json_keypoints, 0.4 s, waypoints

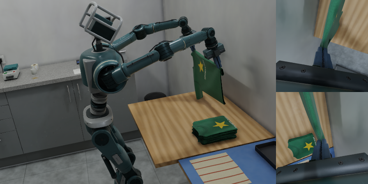R 678 -197 353, 30 -1 -95, 95 0 30, 3. L 678 193 353, 30 0 -95, -95 0 -30, 3. Base. Camera -84 -1768 970, 16 91 -39, 97 -22 -11
{"right": {"points": [642.2, -195.8, 467.3, 667.3, -197.1, 349.4, 689.5, -197.0, 356.4]}, "left": {"points": [641.6, 192.5, 467.6, 666.9, 192.8, 349.7, 688.8, 192.9, 356.7]}, "base": [0.0, 0.0, 0.000]}

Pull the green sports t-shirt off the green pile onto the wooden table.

{"right": {"points": [523.2, -197.3, 369.1, 550.3, -197.6, 251.7, 569.3, -197.6, 257.8]}, "left": {"points": [522.3, 191.3, 368.2, 549.0, 191.6, 250.8, 568.1, 191.6, 256.9]}, "base": [-0.1, 0.0, 0.000]}
